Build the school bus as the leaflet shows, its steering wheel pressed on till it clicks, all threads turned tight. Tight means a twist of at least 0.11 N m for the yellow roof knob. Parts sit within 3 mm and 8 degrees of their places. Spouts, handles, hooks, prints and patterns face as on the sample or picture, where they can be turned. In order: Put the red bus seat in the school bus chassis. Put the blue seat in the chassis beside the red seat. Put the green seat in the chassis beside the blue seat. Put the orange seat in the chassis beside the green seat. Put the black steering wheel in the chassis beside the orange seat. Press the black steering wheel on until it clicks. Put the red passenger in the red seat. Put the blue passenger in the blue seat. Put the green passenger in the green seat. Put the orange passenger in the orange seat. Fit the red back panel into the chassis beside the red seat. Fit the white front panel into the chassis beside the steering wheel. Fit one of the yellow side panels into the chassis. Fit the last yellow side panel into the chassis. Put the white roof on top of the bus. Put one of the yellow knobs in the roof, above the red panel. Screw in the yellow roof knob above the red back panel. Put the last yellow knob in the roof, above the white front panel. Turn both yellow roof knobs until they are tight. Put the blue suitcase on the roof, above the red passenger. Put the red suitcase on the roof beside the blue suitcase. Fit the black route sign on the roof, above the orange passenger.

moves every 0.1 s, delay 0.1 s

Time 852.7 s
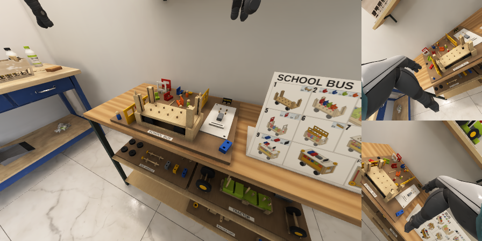C536 R524492310500600500525500597096t515488623i521606624m504606625e572479253 L428494317500600500476500403096t515512623i521394624m504394625e384504274 E514537

hold
R500501500 L500501500
Re502498500 Le498499499
Re503496500 Le497497497
R500500500e504493499 L500500500e495496496
Re505492499 Le494495495
R500501501e506490499 L500501501e493494494
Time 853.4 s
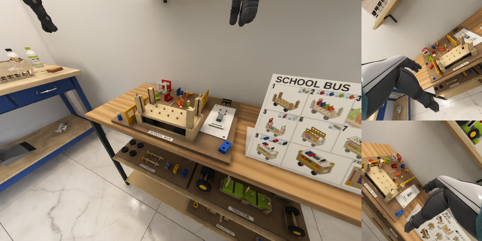C536 R525494311500600500525500597096t515488623i521606624m504606625e574480254 L428497318500600500476500403096t515512623i521394624m504394625e383506274 E514538

Re507488499 Le492493493
Re507487498 Le492492492
Re507487498 L500501500e492491491
Re506486498 Le492491491
Re506485498 Le492490491
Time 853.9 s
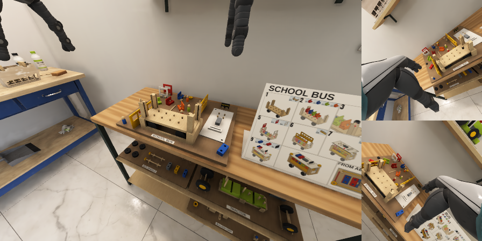C536 R526504316500600500525500597096t515488623i521606624m504606625e578484258 L430507323500600500476500403096t515512623i521394624m504394625e380511275 E514537

Re506486498 Le492490491
Re505486498 Le493490491
R500500500e504487498 L500500500e494490492
Re503488498 Le495491493
Re503490499 Le496492494
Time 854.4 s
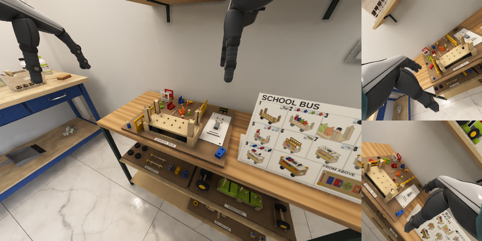C536 R527516321500600500525500597096t515488623i521606624m504606625e582488262 L431518328500600500476500403096t515512623i521394624m504394625e378518275 E514537

Re502492499 Le496493495
R500499500e501493499 L500499500e497494496
Re501495499 Le498496497
hold
hold
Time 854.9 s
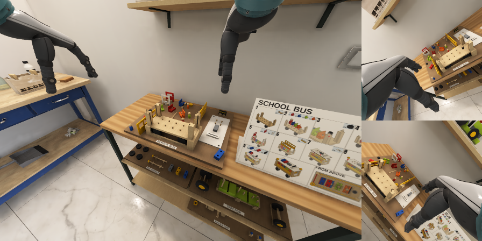C536 R528522324500600500525500597096t515488623i521606624m504606625e584490264 L432525330500600500476500403096t515512623i521394624m504394625e377521275 E514537

hold
hold
hold
hold
B501501500
B505505500
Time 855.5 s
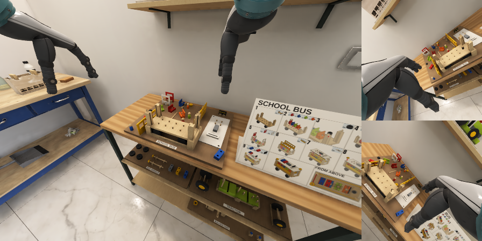C536 R528522324500600500525500597096t515488623i521606624m504606625e584490264 L432525330500600500476500403096t515512623i521394624m504394625e377521275 E514537

B511511500
B519518500
B526525500
B531531500
B536535499
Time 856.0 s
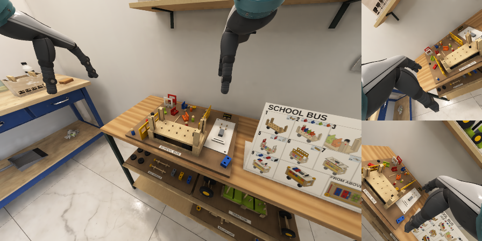C536 R528522324500600500525500597096t515488623i521606624m504606625e585490262 L432525330500600500476500403096t515512623i521394624m504394625e378521273 E514537

B541539499
B544543500
B546545500
B547546499
B547546499
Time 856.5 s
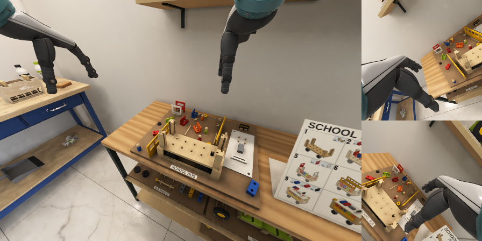C536 R528522324500600500525500597096t515488623i521606624m504606625e586490260 L432525330500600500476500403096t515512623i521394624m504394625e379521272 E514537

B545545500
B543542500
B541539500
B537535499
B531531499
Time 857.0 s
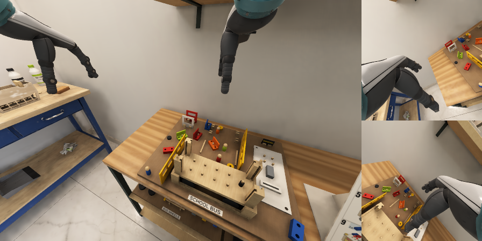C536 R528522324500600500525500597096t515488623i521606624m504606625e585490261 L432525330500600500476500403096t515512623i521394624m504394625e378521273 E514537

B525525500
B519519500
B513512500
B506505500
hold
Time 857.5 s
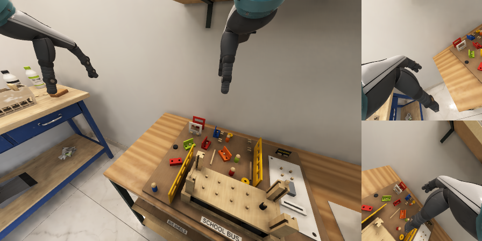C536 R528522324500600500525500597096t515488623i521606624m504606625e584490263 L432525330500600500476500403096t515512623i521394624m504394625e377520275 E514537

hold
hold
hold
hold
hold
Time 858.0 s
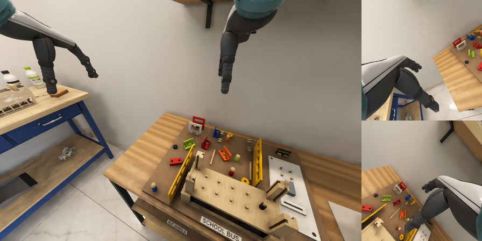C536 R528522324500600500525500597096t515488623i521606624m504606625e584490263 L432525330500600500476500403096t515512623i521394624m504394625e377521275 E514537

E499500
E486506
E458517
E427530
E405539
E404540
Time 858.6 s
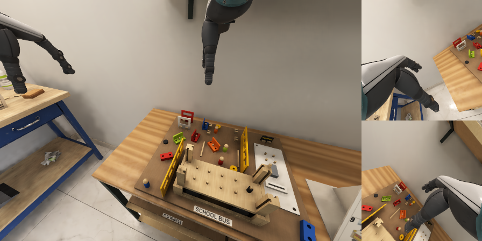C540 R513521328500600500510500599096t515488623i521606624m504606625e578489276 L417523320500600500490500400096t515512623i521394624m504394625e371519257 E505541

E424532
hold
hold
hold
hold
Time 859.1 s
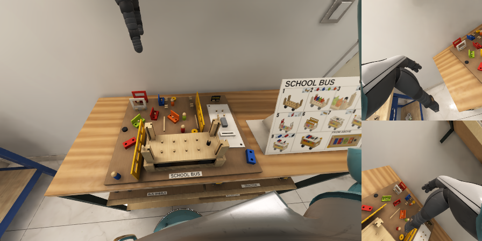C549 R477518328500600500473500596096t515488623i521606624m504606625e556486303 L390520286500600500527500404096t515512623i521394624m504394625e370516211 E484550

hold
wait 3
R499502499499500501500
R496505496496501503500
R493508492492501505500e499502502
R489511489488502507500e499502502
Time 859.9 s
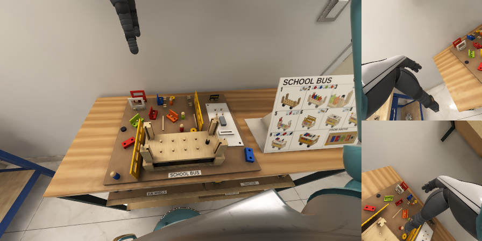C549 R475519326497600496474503596096t515488623i521606624m504606625e555486304 L390520285500600500527500404096t515512623i521394624m504394625e370516210 E484550

R486513485485504509500e499504503
R484516481481505511500e499506505
R481516477477507512500e499509507
R479514474473509513500e499509507
R477511471468512514500e498509507
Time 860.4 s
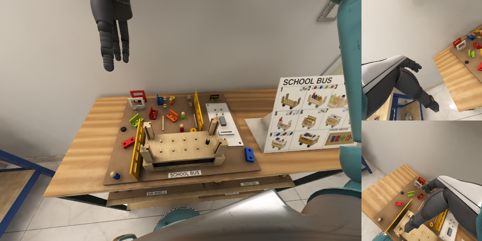C549 R466526315477591464479531593096t515488623i521606624m504606625e555489306 L390520285500600500527500404096t515512623i521394624m504394625e370516210 E484550

R475507470464515514500e500511508
R474502471460519514500e500513509
R474496473456522512500e500515510
R473490478452525510500e500516510
R473486486448527508500e501517510
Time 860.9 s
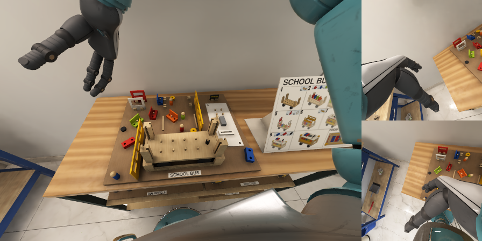C549 R451526299440540430491583555096t515488623i521606624m504606625e554495310 L390520285500600500527500404096t515512623i521394624m504394625e370516210 E484550

R473484496444530505500e501518510
R474483507440532502500e501517509
R475485519437533499500e500518509
R475489532434535496500e497517508
R475493547431538494500e495514506
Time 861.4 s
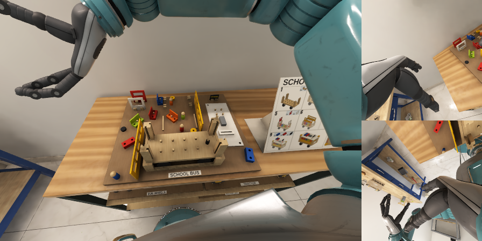C549 R435515304407476473490589456096t515488623i521606624m504606625e554504315 L390520285500600500527500404096t515512623i521394624m504394625e370516210 E484550

R477498559431541494500
R482504564434543495500
R489510564437542496500
R497515561440542499500
R505521556442542501500
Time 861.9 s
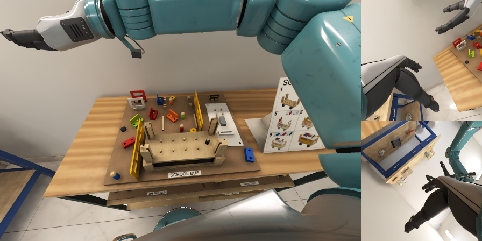C549 R426518339422509562438501422096t515488623i521606624m504606625e550508317 L390520285500600500527500404096t515512623i521394624m504394625e370516210 E484550

R512527549445542504500e490498497
R519531542449543505500e489496496
R523532533453543506500e490497496
R526532525457542507500e491497496
R528532517461542508500e491497496
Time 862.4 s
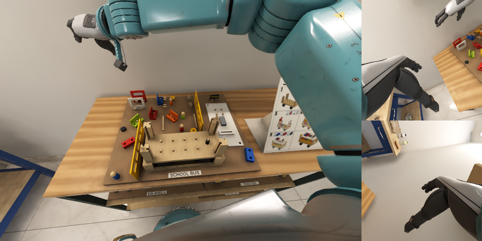C549 R438537361473572564411455513096t515488623i521606624m504606625e544506315 L390520285500600500527500404096t515512623i521394624m504394625e370516210 E484550

R530529510466541507500e491496496
R530527504470540506500e492497496
R529524500475537504500e491497496
R527521497479534503500e491497496
R525517494483532502500e492497496
